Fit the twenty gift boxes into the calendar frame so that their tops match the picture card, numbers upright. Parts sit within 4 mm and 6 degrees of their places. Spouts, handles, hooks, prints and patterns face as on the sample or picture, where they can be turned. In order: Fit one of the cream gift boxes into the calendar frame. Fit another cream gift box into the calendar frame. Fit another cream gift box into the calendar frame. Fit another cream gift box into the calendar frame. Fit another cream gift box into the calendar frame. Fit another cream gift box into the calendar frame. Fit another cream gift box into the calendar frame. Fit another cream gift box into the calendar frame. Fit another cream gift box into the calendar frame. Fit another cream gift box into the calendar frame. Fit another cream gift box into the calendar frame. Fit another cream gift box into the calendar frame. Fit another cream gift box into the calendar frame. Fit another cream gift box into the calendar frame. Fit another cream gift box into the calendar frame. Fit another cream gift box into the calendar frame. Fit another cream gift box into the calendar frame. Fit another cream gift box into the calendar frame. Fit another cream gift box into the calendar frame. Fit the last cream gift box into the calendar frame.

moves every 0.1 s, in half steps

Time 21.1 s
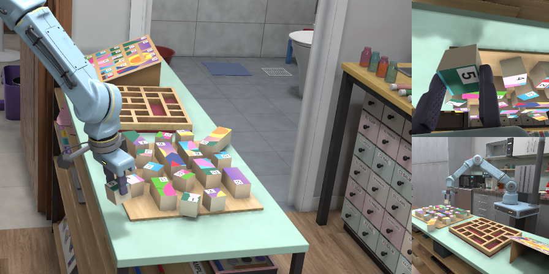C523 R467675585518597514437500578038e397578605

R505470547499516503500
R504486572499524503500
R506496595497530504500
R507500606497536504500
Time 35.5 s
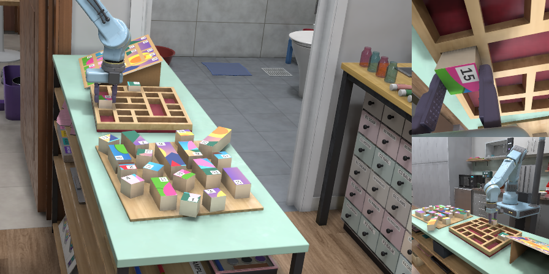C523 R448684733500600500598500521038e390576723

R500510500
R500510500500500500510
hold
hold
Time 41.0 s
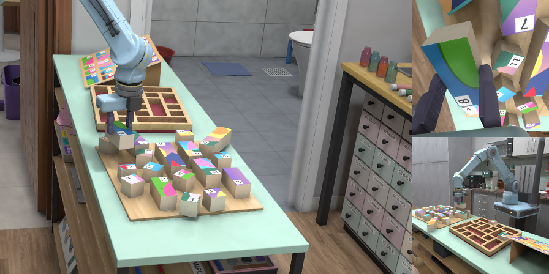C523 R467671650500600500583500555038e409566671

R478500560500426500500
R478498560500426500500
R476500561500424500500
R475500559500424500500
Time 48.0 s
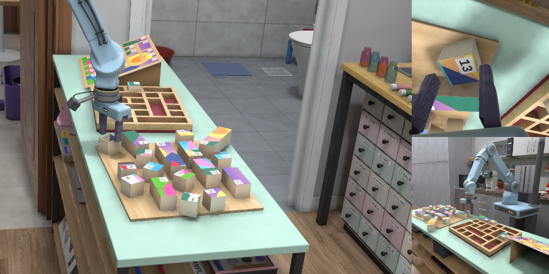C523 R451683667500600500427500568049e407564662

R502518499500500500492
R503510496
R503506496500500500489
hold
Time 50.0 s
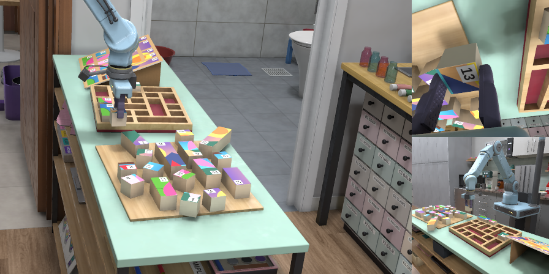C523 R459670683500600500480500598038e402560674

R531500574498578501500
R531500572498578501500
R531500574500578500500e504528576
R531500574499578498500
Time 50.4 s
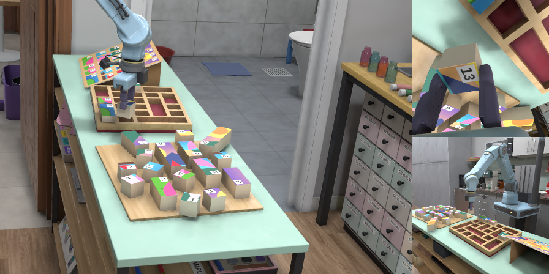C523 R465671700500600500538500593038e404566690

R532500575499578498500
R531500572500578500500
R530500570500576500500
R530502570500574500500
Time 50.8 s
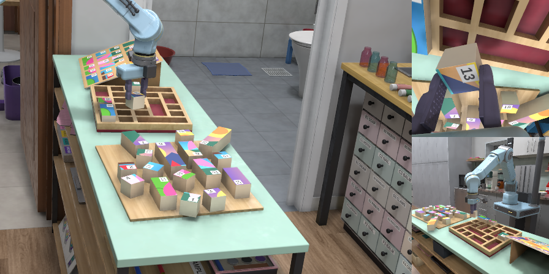C523 R472671716500600500582501557038e404574705

R528502567502570499500
R523510551502556499500
R516520532499538498500
R508532516500520500500
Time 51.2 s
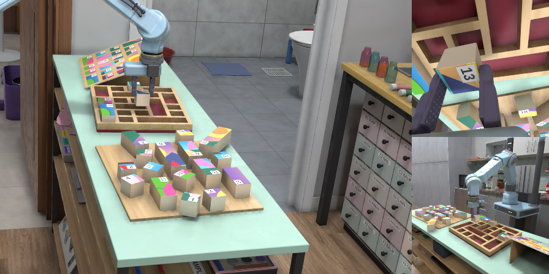C523 R476674726500600500597500522038e405583715

R503536507
R501528502
R500514500
R499506498
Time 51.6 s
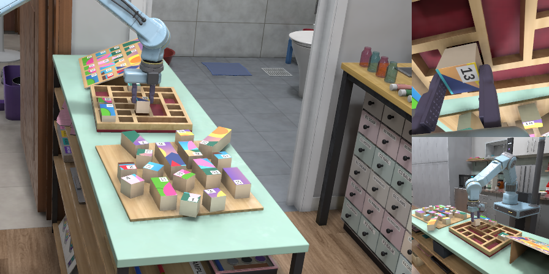C523 R476679726500600501598500522038e407587716

hold
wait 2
R500500500500502500500
R501502497
R501502497500502500500
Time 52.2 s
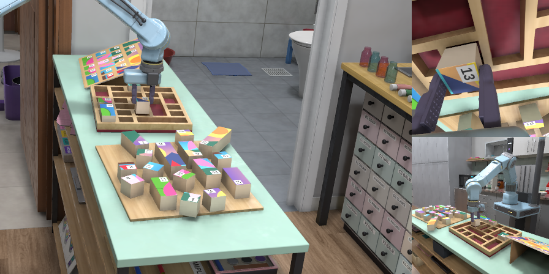C523 R476679726500600501598500521038e407587716

R502502499
R500504500
R500506500
R500508500
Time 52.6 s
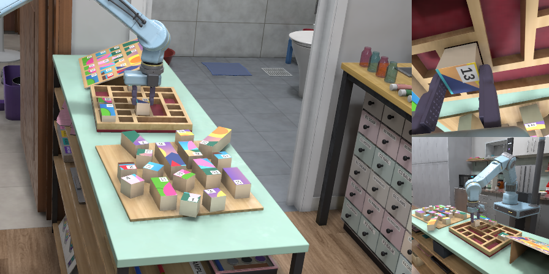C523 R476680726500600501598500520038e407588716

R500508500
R500508500
R500510500
R500512500
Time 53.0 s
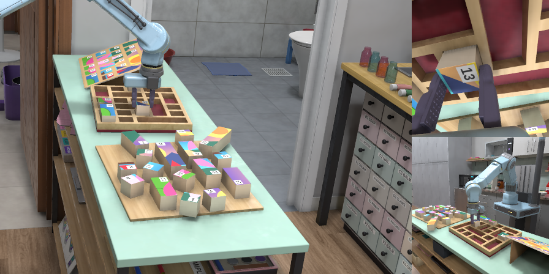C523 R476682726500600501598500520038e408589716

R500512500
R500510500
R500508500
R500508500500500500510
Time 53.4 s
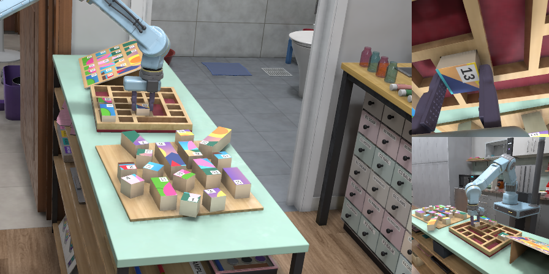C523 R477685726500600501598500520038e408590716

hold
hold
hold
hold
hold
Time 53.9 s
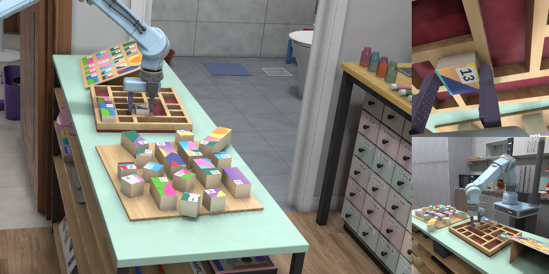C523 R477685726500600501598500520048e408591717

R500492500
R502480499
R502462495
R504450485
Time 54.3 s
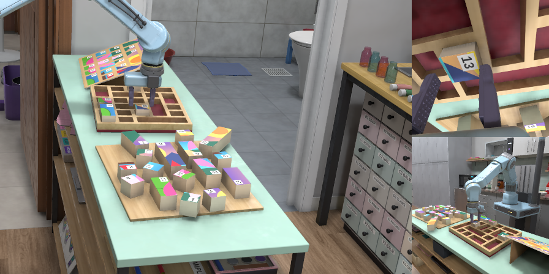C523 R477679725500600501598500520048e407588716

R507452459
R511468432500498500500
R516484410500496500500
R519494393
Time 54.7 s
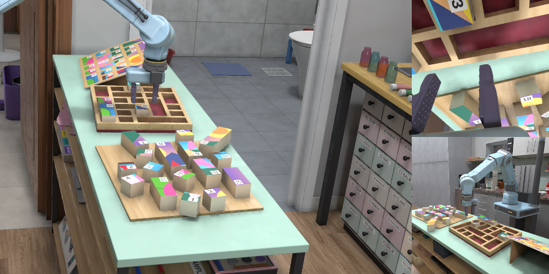C523 R480673709500600501598500522048e408582708

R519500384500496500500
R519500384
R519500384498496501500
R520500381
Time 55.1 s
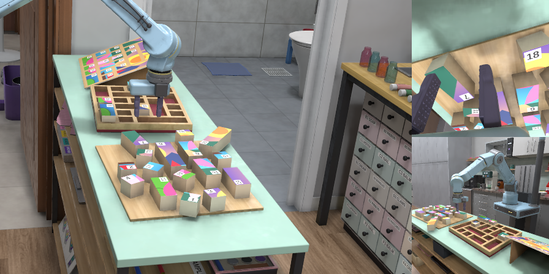C523 R484673683500600500597500525048e414580694

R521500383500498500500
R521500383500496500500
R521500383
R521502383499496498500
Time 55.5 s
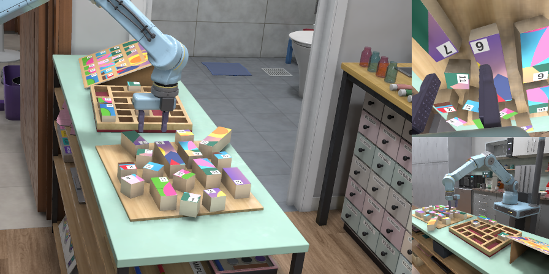C523 R489673657500600500596500527048e420582679

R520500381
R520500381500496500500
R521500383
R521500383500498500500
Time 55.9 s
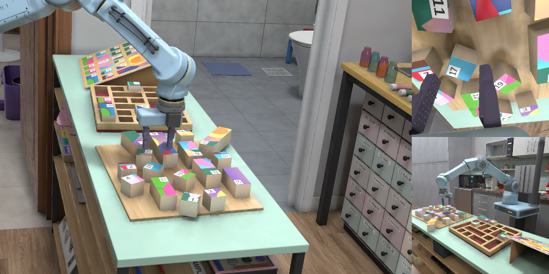C523 R494673631500600500596500529048e425588662

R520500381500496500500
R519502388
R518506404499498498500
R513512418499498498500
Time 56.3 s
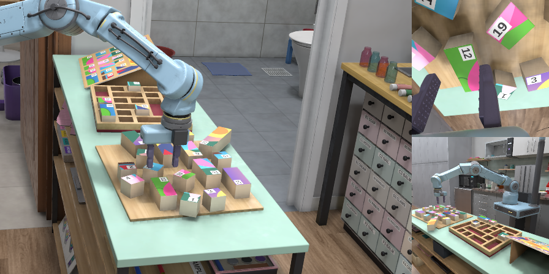C523 R498674608500600500595500532048e428598645

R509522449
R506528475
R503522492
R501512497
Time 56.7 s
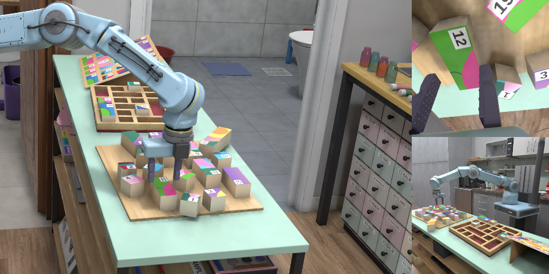C523 R499679603500600500595500532048e429605639

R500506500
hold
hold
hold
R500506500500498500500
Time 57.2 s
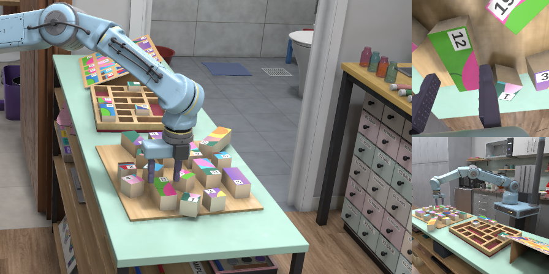C523 R499679603500600500595500532048e430605639

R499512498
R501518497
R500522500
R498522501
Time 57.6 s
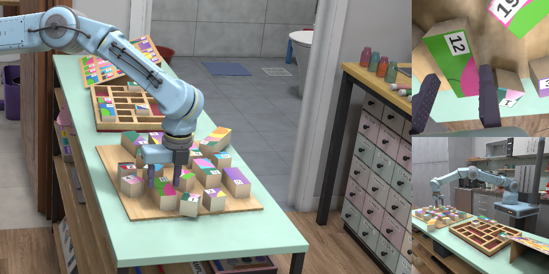C523 R499683603500600500595500533048e430607638

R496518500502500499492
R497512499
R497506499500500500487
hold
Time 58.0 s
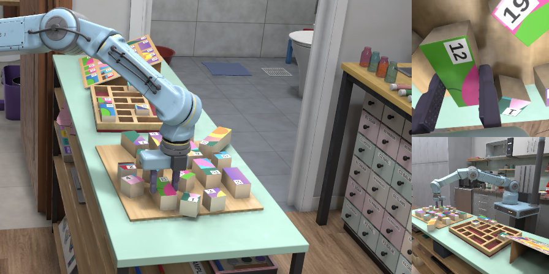C523 R499686603501600501595499533039e430608638

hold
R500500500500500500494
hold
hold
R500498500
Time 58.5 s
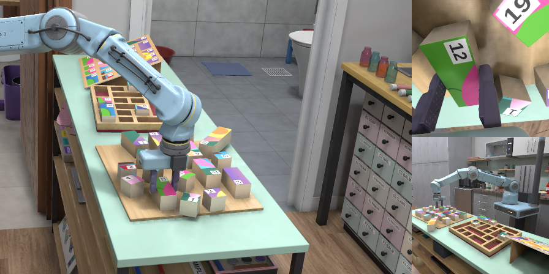C523 R499686603501600501595499533039e430608638

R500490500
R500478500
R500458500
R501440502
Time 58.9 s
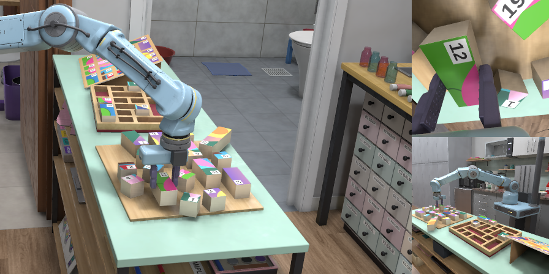C523 R499681603501600501595499533039e429605639

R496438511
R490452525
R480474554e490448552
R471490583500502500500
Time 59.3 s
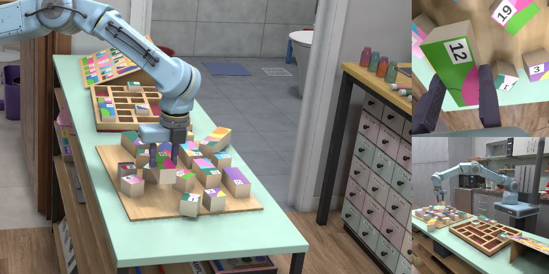C523 R496671609501600501595499533039e427595645

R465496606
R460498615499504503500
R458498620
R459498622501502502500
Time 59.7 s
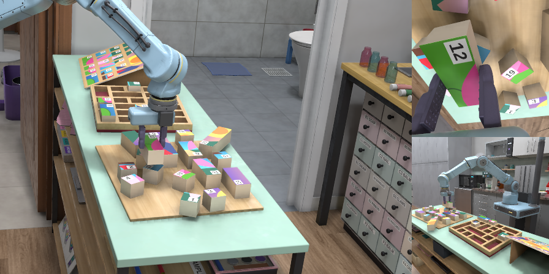C523 R488671633500600500595500531039e422582663

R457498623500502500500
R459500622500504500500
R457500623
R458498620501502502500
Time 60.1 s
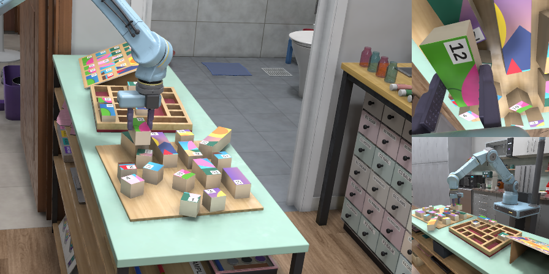C523 R478671660501600500596499528039e414574679

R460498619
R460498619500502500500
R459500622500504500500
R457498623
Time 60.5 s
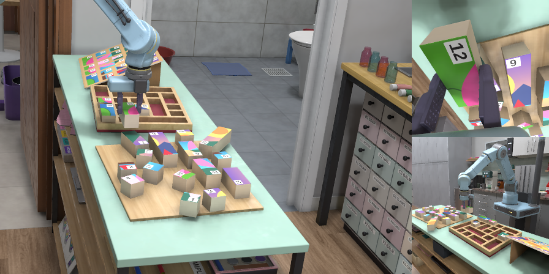C523 R469671686501600500596499526039e405570695

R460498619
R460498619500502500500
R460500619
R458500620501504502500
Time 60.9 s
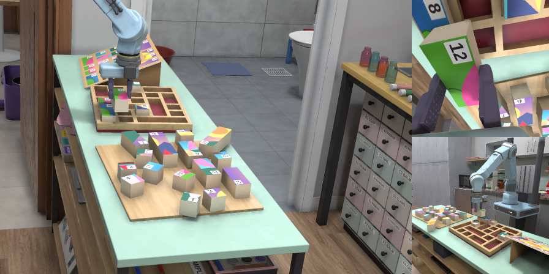C523 R460671713501600500597499525039e396569709

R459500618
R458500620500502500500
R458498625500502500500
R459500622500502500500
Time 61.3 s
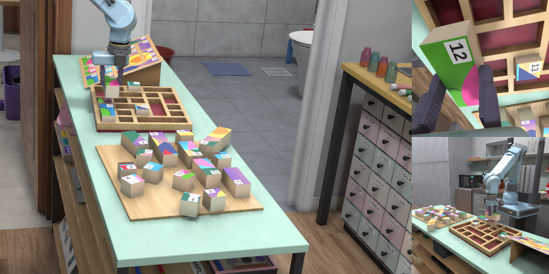C523 R450670740500600500597500523039e387572722

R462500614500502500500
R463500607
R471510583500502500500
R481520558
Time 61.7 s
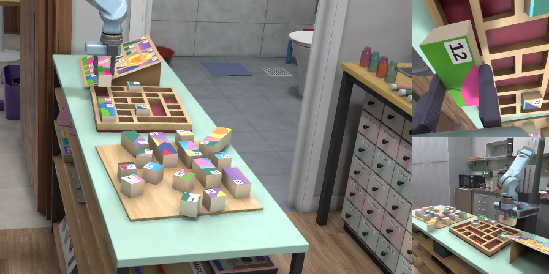C523 R442672762500600500598500521039e380577733

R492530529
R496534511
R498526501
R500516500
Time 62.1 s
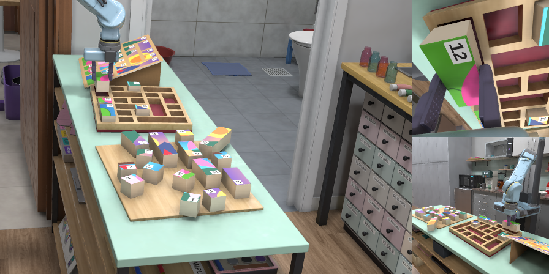C523 R441678766500600500598500521039e380582736

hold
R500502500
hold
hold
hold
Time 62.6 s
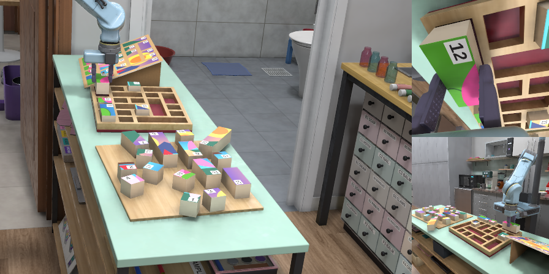C523 R441679766500600500598500521039e380582736

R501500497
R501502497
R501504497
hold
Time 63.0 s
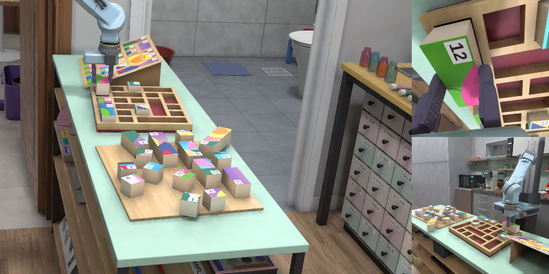C523 R441680766500600500598500521039e381583736

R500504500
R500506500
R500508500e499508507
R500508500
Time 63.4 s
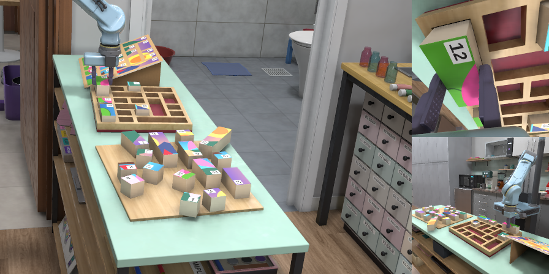C523 R441681766500600500598500521039e381584737

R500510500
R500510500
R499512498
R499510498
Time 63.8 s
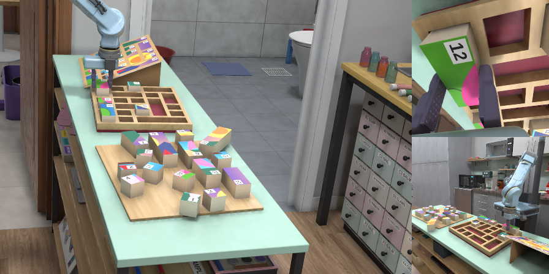C523 R441684765500600500598500521039e381585737

R500508500
R501508502500500500510
R500506500
hold
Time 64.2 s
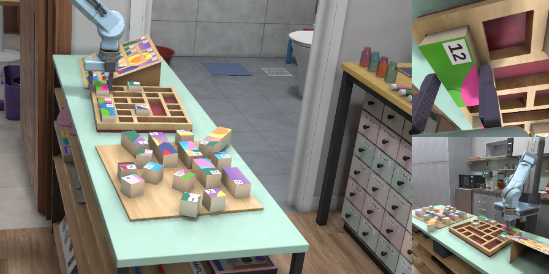C523 R441685765500600500598500521049e382586738

hold
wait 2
R500492500
R502482499
R503462496
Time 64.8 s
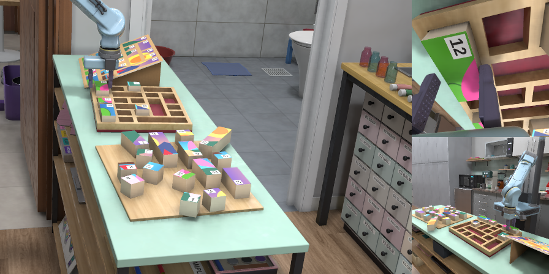C523 R442683765500600500598500521049e381585737

R505448487500498500500
R509450464497496499500
R519466439495494498500
R529482413493492499500
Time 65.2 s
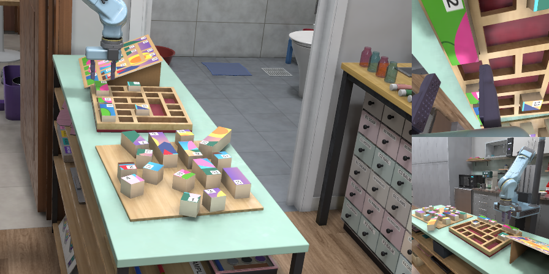C523 R445673756501600498597499525049e381578732

R532494397493492499500
R535500389492490497500
R535502389490488498500
R537500389490490498500
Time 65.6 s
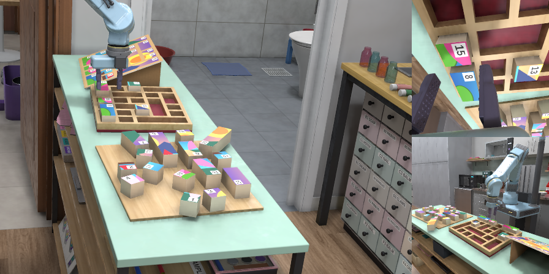C523 R453673732503600492595500532049e387573724

R539500388492490497500
R538500390492490497500
R540500390492490497500
R539500392492490497500
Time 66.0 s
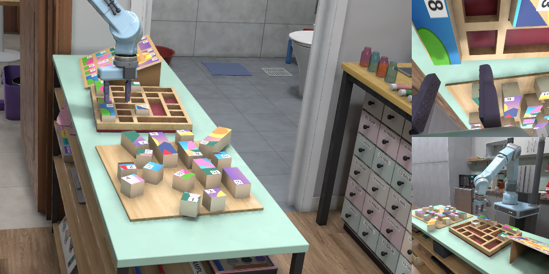C523 R462673708506599486592500539049e394571714

R539498392491490495500
R539498392491488495500
R538500395492490497500
R534504410494492496500
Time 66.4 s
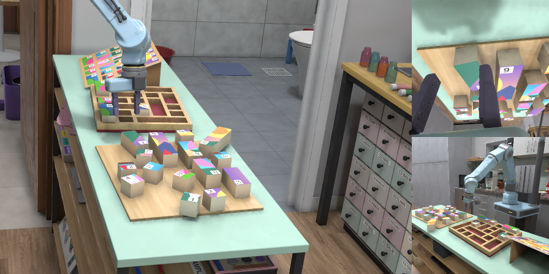C523 R470673684510598481589500547049e402571704

R528510429494492496500
R518518454
R511524477497498499500
R504520494
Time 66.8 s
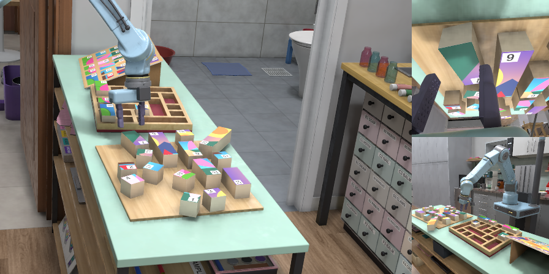C523 R474677676512597479587500550049e407574699

R502512499
R500506500
hold
hold
hold
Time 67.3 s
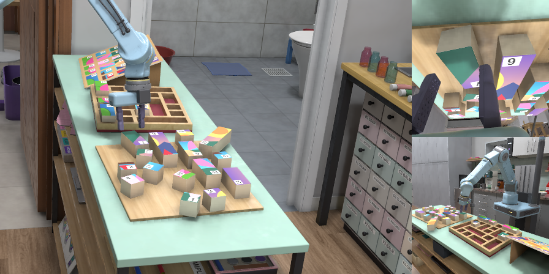C523 R474679676512597479587500550049e408575699

R500506500
R501512497
R501522497
R500526500
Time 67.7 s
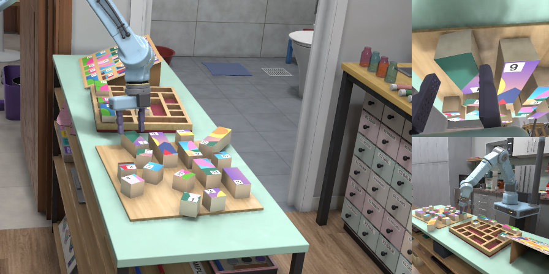C523 R474682675512597479587500549049e409576699

R498524501
R497518499500500500492
R496512497
R496506497500500500487
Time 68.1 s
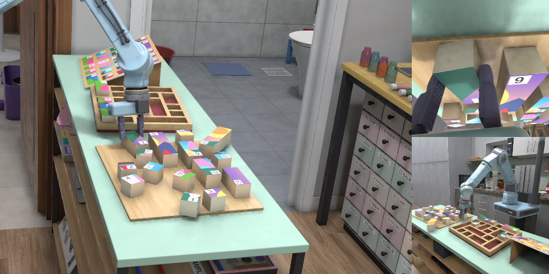C523 R473685675512597479587500549039e411579699

R497502499
hold
hold
R500500500500500500494
hold
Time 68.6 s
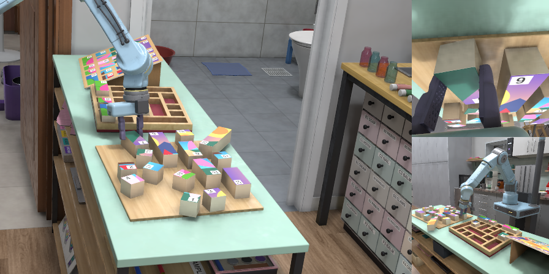C523 R473685675512597479587500549039e411579699

R500498500
R500490500
R500480500
R500458500
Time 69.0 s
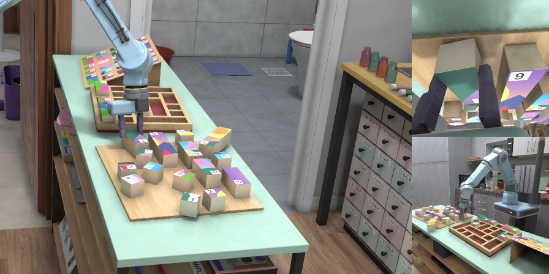C523 R473684675512597479587500549039e410577699

R501440502
R501440511500496500500
R503454525500490500500
R505474551500482500500
